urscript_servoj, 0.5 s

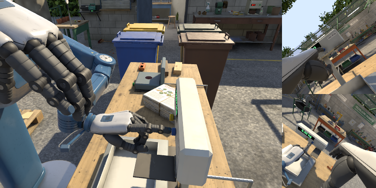R joints 1 115 18 112 103 -65 31, 621 -485 552, 0 0 -100, 100 0 0, 136, tips 21 -15 175, 30 148 177, 6 149 178, -18 150 173, -40 147 146. L joints 68 -7 -90 86 -10 -92 90, 773 -293 231, 65 0 -76, -76 0 -65, 16, tips 35 -90 156, 37 -203 138, 7 -54 149, -14 -51 144, -39 -106 155. Torso joints 481. Camera 840 -755 731, -13 85 -51, 99 14 -2
servoj([0.0240, 2.0109, 0.3195, 1.9530, 1.7924, -1.1268, 0.5365]) # right
rq_move(0) # right
set_thumb([0.021, -0.015, 0.175]) # right
set_index([0.030, 0.148, 0.177]) # right
set_middle([0.006, 0.149, 0.178]) # right
set_ring([-0.018, 0.150, 0.173]) # right
set_little([-0.040, 0.147, 0.146]) # right
servoj([1.1931, -0.1150, -1.5777, 1.4945, -0.1668, -1.6131, 1.5773]) # left
rq_move(224) # left
set_thumb([0.035, -0.090, 0.156]) # left
set_index([0.037, -0.203, 0.138]) # left
set_middle([0.007, -0.054, 0.149]) # left
set_ring([-0.014, -0.051, 0.144]) # left
set_little([-0.039, -0.106, 0.155]) # left
set_torso([0.481])

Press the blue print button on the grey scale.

servoj([0.0225, 2.0116, 0.3201, 1.9521, 1.7928, -1.1259, 0.5361]) # right
servoj([1.1897, -0.1149, -1.5698, 1.4952, -0.1620, -1.6144, 1.5685]) # left
rq_move(223) # left
set_index([0.040, -0.204, 0.137]) # left
set_ring([-0.014, -0.051, 0.145]) # left
set_little([-0.039, -0.107, 0.155]) # left
